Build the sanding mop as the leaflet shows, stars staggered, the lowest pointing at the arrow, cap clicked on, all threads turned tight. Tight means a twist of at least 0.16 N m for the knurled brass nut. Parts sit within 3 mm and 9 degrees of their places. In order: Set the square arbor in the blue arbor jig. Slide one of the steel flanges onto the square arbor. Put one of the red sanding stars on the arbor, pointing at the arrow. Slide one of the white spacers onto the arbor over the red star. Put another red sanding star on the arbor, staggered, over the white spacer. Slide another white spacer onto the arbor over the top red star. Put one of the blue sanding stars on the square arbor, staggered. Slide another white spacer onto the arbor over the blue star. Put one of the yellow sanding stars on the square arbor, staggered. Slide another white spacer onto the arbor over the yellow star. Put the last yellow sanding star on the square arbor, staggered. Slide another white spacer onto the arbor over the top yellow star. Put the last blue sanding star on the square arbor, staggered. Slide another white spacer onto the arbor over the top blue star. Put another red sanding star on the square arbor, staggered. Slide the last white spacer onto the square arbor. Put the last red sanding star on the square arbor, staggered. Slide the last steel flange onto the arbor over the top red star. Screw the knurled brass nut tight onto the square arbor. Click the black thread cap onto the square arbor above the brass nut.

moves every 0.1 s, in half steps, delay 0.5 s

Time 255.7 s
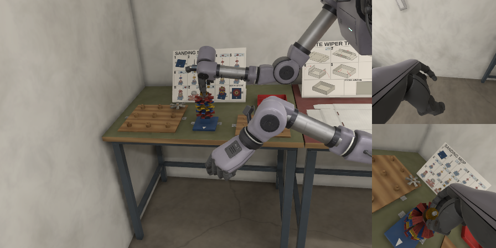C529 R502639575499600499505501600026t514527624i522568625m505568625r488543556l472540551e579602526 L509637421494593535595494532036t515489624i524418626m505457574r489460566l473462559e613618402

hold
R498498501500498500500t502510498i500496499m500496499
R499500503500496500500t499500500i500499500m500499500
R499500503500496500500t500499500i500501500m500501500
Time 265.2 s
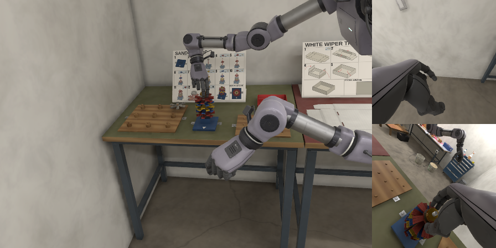C529 R503640576500600500511500401042t515518625i523575625m505575625r489540566l473538559e564577560 L510637421494593535595494532036t515489624i524418626m505457574r489460566l473462559e613618401

hold
Rt500503500i500497500m500497500
R500500500500502500500t500506500i499494500m500494500
R500500500500504500500t500509500i499491500m500491500
R500500500500506500500t500511500i499490500m500490500
Rt500502500i500499500m500499500
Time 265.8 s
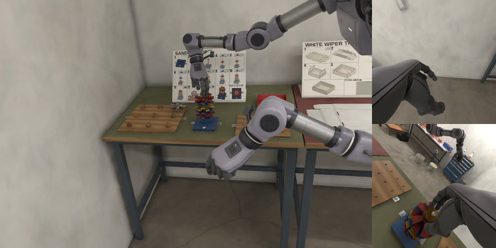C529 R503639576500600500510500401042t515518625i523575625m505575625r489540566l473538559e563577559 L509637421494593535595494532036t515489624i524418626m505457574r489460566l473462559e613618401

R500500500500510500500t501512496i500495498m500496497r500500499l500500499
R500502500501540502500t503524492i499490496m500490495r500500497l500500497
R500502500501570502500t504531488i499485495m500485494
R501500497500592500500i499485495r500500497
R499500498498604501500t504530489i499483495m500484494r500500497l500500498
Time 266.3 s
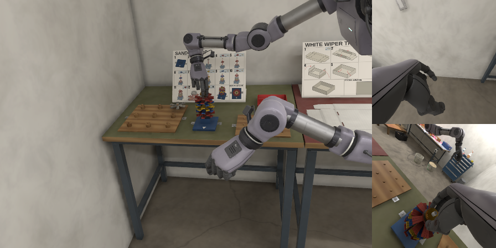C529 R503639576501600500508500400028t515525625i522568626m505568626r489540566l473538559e564578560 L509637421494593535595494532036t515489624i524418626m505457574r489460566l473462559e613618401

R498500496499610503500l500500498
R498500496499612503500r500500497l500500498
R497500497501612502500l500501498
R497498499501612502500t504531488r500501497l500501498
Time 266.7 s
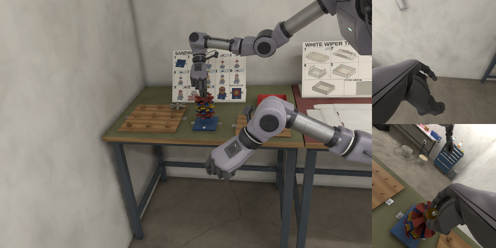C529 R503640576500600501483501402026t515527624i522568625m505568625r489540563l473538557e573588561 L509637421494593535595494532036t515489624i524418626m505457574r489460566l473462559e613618401

R497498499501612502500
R496500500501614502500r500501498l500501498
R496498500503612501500
R496498500502614499500
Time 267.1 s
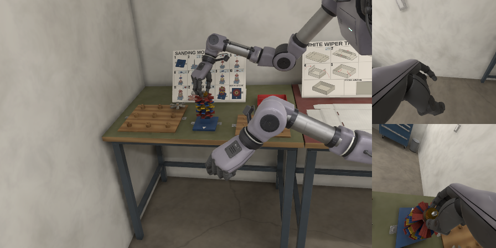C529 R503640575501600500420501440025t515527624i522567625m505567625r489540560l473538554e592604559 L510637421494593535595494532036t515489624i524418626m505457574r489460566l473462559e613618401

R496498500504612498500r500501499l500501499
R496498502504610498500
R496498502504614498500
R496498502504612498500
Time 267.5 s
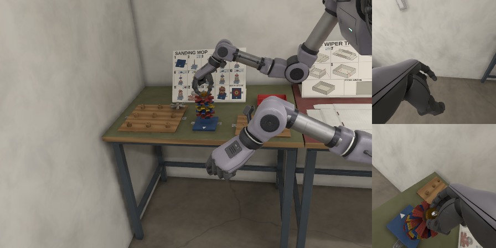C529 R503640575500600499401501514025t515527624i522567625m505567625r488541557l473539552e599612544 L510637421494593535595494532036t515489624i524418626m505457574r489460566l473462559e613618401

R496498502504602498500
R496498502502586499500
R499498503501574497500
R501498502501572497500t509531488i499486496r500501500
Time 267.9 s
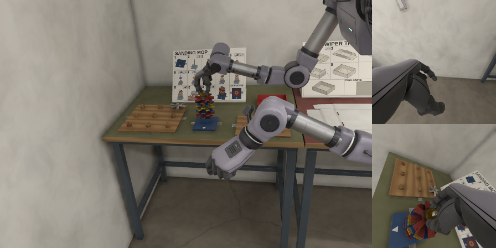C529 R502640575500600499441501581025t515527624i522567625m505567625r488542556l472540551e591610528 L510637421494593535595494532036t515489624i524418626m505457574r489460566l473462559e613618402

R501496502501556497500
R503496501499530498500t512532488
hold
hold
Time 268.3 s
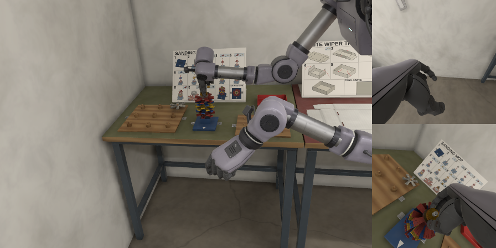C529 R502640575499600500508500600025t511527624i522566625m505567625r488542556l472540551e578602526 L509637421494593535595494532036t515489624i524418626m505457574r489460566l473462559e613618402

R502498499
hold
hold
R502498499500498500500t504516496i499493498m500491497
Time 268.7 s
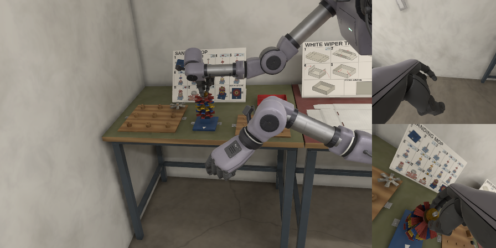C529 R502640576500600500544500590026t510526624i522566625m505568625r488543556l472540551e569594529 L509637421494593535595494532036t515489624i524418626m505457574r489460566l473462559e613618401

R502498499500496500500t499500500i500500501m500499500
R502500499500496500500t500499500i500501500m500501500
R502500499500496500500
R502500499500494500500t500500499i500501499m500501499
R502500499500486500500i500501500m500501500
R499500498500460500500t500496500i500505500m500505500
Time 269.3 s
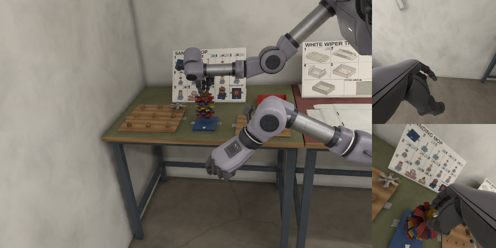C529 R502640576500600500544500590025t514527624i522566625m505568626r488543556l472540551e569593529 L509636421494593535595494532036t515489624i524418626m505457574r489460566l473462559e613618401

R501500497500434500500t501493500i501507500m500506500r500498504l500499504
R502502499500418500500t501494500m500504500r500499505l501497505
R502500499502420499500t501498500i500503500m500501500r500499505l501498506
R500498500502448499500r500499505l500499505
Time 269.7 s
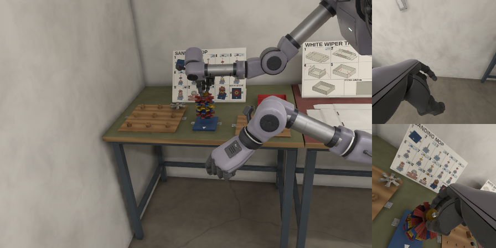C529 R502640576500600500541500591030t514524624i522567625m505570626r488543556l472540551e570594528 L509637421494593535595494532036t515489624i524418626m505457574r489460566l473462559e613618401

Rr500499505
Rt500501500r500499504l500500502
R500502500
hold
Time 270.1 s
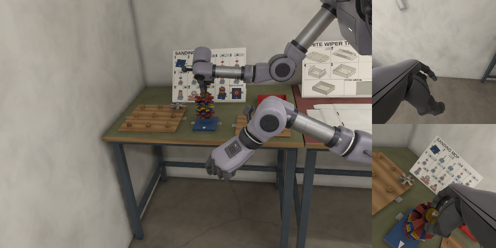C529 R502640575500600499502501600041t515518624i523574625m505575625r488542559l473539554e579602526 L510637421494593535595494532036t515489624i524418626m505457574r489460566l473462559e613618401

hold
R500502500
hold
hold
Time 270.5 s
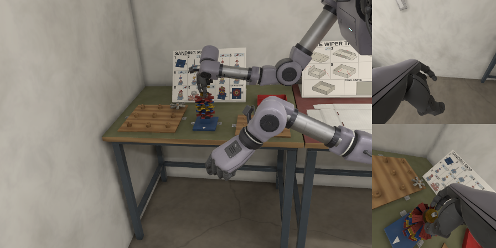C529 R502639575501600500479500598041t515519624i523575625m505575625r489541565l473538559e583605525 L509637421494593535595494532036t515489624i524418626m505457574r489460566l473462559e613618401

hold
R500500500t500501500i500499500m500498500
Rt500504500i500495500m500494500
Rt500508500i499492500m500491500
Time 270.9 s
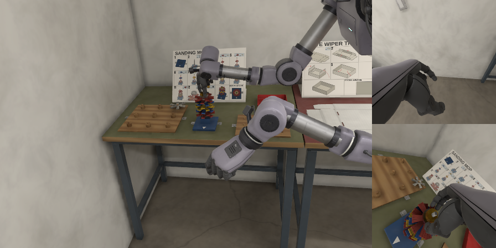C529 R502640575500600500479500598041t515519624i523575625m505575625r489540566l473538559e584606525 L509637421494593535595494532036t515489624i524418626m505457574r489460566l473462559e613618401

Rt500510500i499490500m500490500
Rt500510500i499490500m500494500
Rt500500499i500500499m500498499
Rt501512497i500496498m500493497r500500499l500500499
Rt502525492i499490496m500488494r500500497l500500498
R500500500500504500500t503532489i499485496m500484493l500500497
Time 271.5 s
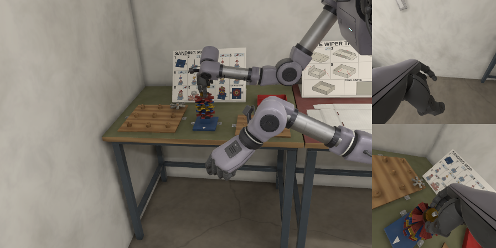C529 R502640575500600500479500598032t515523624i523570625m505569626r489540566l473538559e584606525 L509637421494593535595494532036t515489624i524418626m505457574r489460566l473462559e613618401

R500500500500524500500r500500497
R500500500500548500500t503531488i499485495m500483493r500500497l500500498
R501500502500560500500l500500498
R503500501500558500500t507531488r500500497l500500498
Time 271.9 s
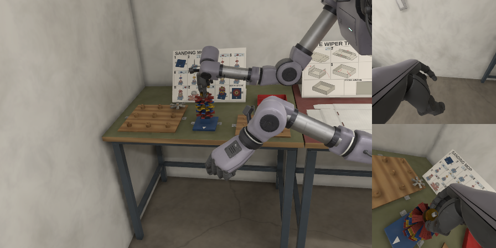C529 R502640576500600500480500598028t515524624i522567625m505567626r489540566l473538559e584606525 L509637421494593535595494532036t515489624i524418626m505457574r489460566l473462559e613618401

R504500500500538500500
R503498501500518500500t511531488i499488496m500481492r500501497l500501498
hold
Rt513531488r500501498l500501498
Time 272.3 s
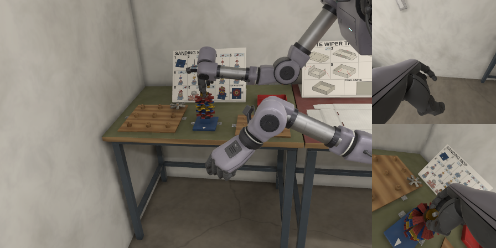C529 R502640576500600500496500600025t512526624i522565625m505567626r489540562l473538556e580603526 L509637421494593535595494532036t515489624i524418626m505457574r489460566l473462559e613618401

R504500500499504498500
R504500500500518500500
R504500500500532500500t512532488i499487496r500501499l500501499
R504500500499526498500
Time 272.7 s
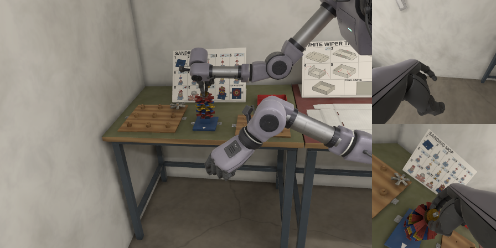C529 R502640576500600500523500597025t509526623i522564624m505567626r488541558l473538554e574599527 L509636421494593535595494532036t515489624i524418626m505457574r489460566l473462559e613618401

hold
R506500498499504498500
Rt505530489i499489497l500501500
hold
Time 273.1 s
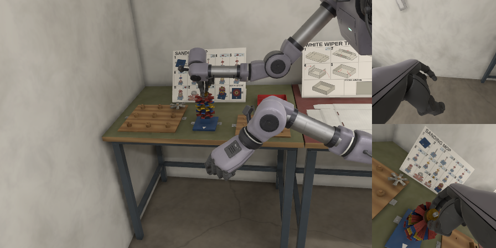C529 R502640576499600500531500595025t510526624i522564624m505567626r488542556l473539552e573598527 L509636421494593535595494532036t515489624i524418626m505457574r489460566l473462559e613618401

R506500498500494500500
R506500498500458500500
R506502498499424498500
R506500498499436498500t503528489
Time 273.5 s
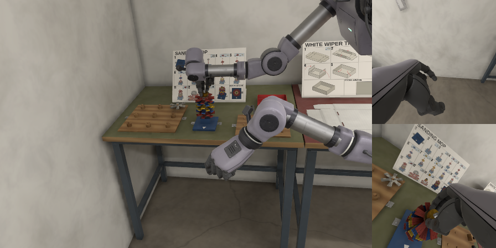C529 R502640576500600500538500592023t517527624i522563624m505567626r488543556l472540551e570595528 L509636421494593535595494532036t515489624i524418626m505457574r489460566l473462559e613618401

R502500499500472500500
R498500501t497527490i499489496m500483492
hold
hold
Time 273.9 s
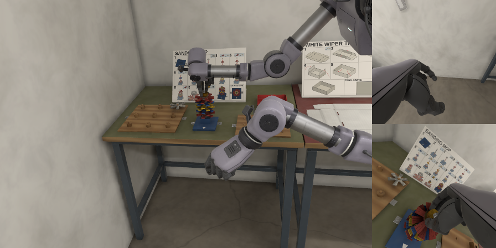C529 R502640576500600500521500598022t519528624i522563625m505567626r488543556l472541551e573597527 L509636421494593535595494532036t515489624i524418626m505457574r489460566l473462559e613618401

R502498499500498500500t498521493i499492497m500487494
Rt499507498i500497499m500495498
Rt500499500i500500501m500500501
R500498500i500500501m500501500
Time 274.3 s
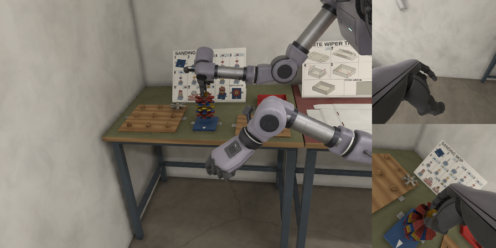C529 R502640576500600500501500600022t521528624i522563625m505566626r488543556l472541551e579603526 L509637421494593535595494532036t515489624i524418626m505457574r489460566l473462559e613618401

R500498500t500499500i500500499
Ri500501499m500501499
Rt499498499i500503499m500502499
R500496500t497494500i501507500m500506499r500499503l500499502
R500482500t495490500i501510500m500508499r500498506l501498505
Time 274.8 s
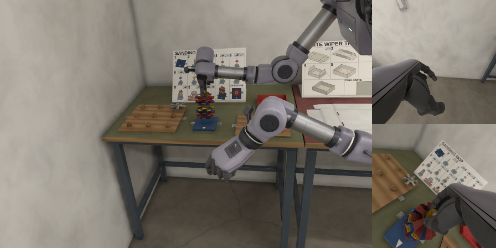C529 R502640576500600500500500600024t522527624i522565625m505567626r488543556l472541551e579603526 L509637421494593535595494532036t515489624i524418626m505457574r489460566l473462559e613618401

R502466499t495493501m500506500r500497507l501498506
R510462502500498500500t496497500r500499506l500498505
R519466505500492500500t498500500r500500504l500499503
R545476509499480498500t499501500i500500501r500500503l500500502
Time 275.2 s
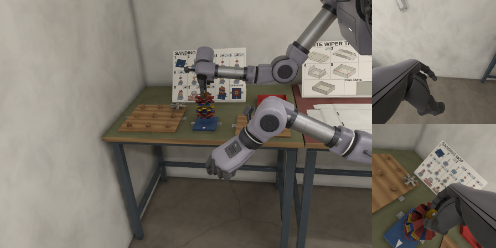C529 R502639576500600500500500600028t522525624i522567625m505569626r488543556l472541551e579603526 L509637421494593535595494532036t515489624i524418626m505457574r489460566l473462559e613618401

R568484512500468500500
R586496513500460500500l500500501
R594500509500454500500
R596504504499452498500
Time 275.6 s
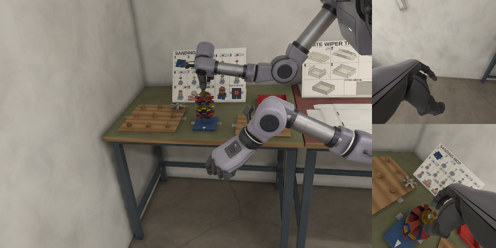C529 R503634576500600500499500600045t516516624i523576625m505577625r489540563l473538557e579602525 L509637421494593535595494532036t515489624i524418626m505457574r489460566l473462559e613618401

R597510497499452498500
R595518493500454500500
R595524487500454500500
R591528482500454500500
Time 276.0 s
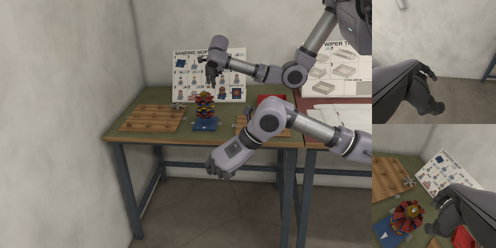C529 R515630578500600500479500598044t516517624i523576626m505577625r489540566l473538559e592610525 L509637421494593536595494532036t515489624i524418626m505457574r489460566l473462559e613618401

R589534479500454500500
R587542473500454500500
R583546470497456499500
R582548469497456499500
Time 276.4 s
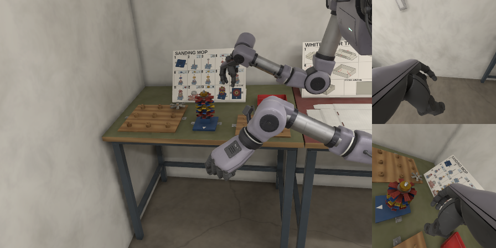C529 R535632577500600500448500585044t516517624i523576626m505577625r489540566l473538559e616618528 L509636421494593536595494532036t515489624i524418626m505457574r489460566l473462559e613618401

R582550469498456501500
R583552466498456501500
R581550467498458501500
R581550467498456501500
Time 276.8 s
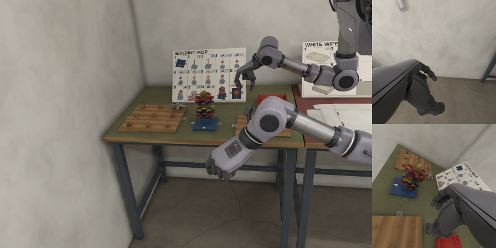C529 R553639573500600501423499563044t516517624i523576626m505577625r489540566l473538559e645618532 L510637421494593536595494532036t515489624i524418626m505457574r489460566l473462559e613618401

R581552467498456501500
R576550469499460498500
R565544474500466500500
R541540484498478501500
